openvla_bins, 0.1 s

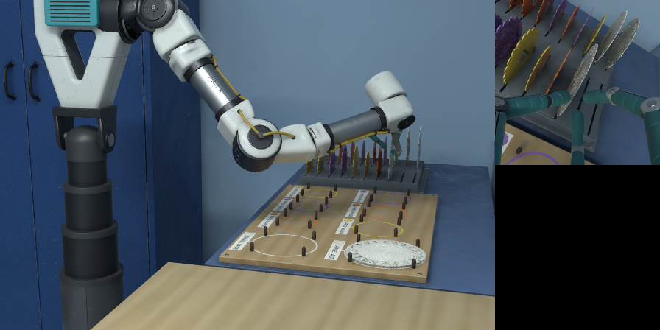R 395 -52 1984, 22 43 88, 96 7 -28, 18, tips 0 -16 200, 13 7 199, -13 8 199. Base. Camera 1300, 0 -98 -22

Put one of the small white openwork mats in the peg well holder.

129 129 129 128 128 127 26 128 128 128 128 128 128 128 128 128 128 128 128
